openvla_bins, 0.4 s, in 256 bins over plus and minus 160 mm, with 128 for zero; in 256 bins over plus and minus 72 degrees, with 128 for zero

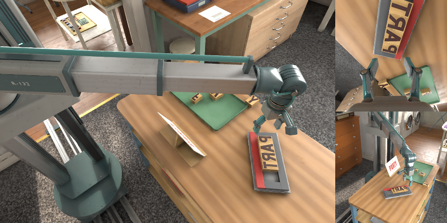R 354 58 766, 9 61 78, -98 20 -4, 66. Camera 761, -9 -61 -79

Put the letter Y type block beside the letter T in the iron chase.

132 65 177 126 113 109 175
